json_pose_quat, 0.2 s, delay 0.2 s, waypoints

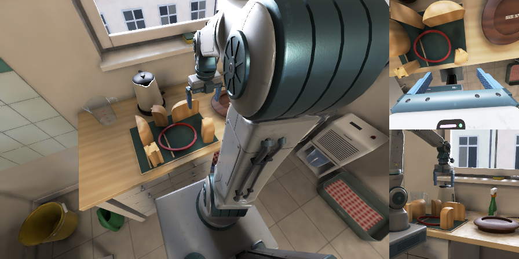R 403 -84 279, 0 0 -100, 0 -100 0, 110. Base. Head -22 53. Camera -8 122 696, 56 -23 -80, -37 -93 0
{"arm": {"position": [0.403, -0.084, 0.279], "rotation": [0.001, 1.000, -0.001, 0.001], "gripper": 0.110}, "base": [0.000, 0.000, 0.000], "head": [-0.384, 0.924]}

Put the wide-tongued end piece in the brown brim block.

{"arm": {"position": [0.397, -0.113, 0.174], "rotation": [-0.003, 0.996, -0.086, 0.000], "gripper": 0.075}, "base": [0.000, 0.000, 0.001], "head": [-0.400, 0.934]}
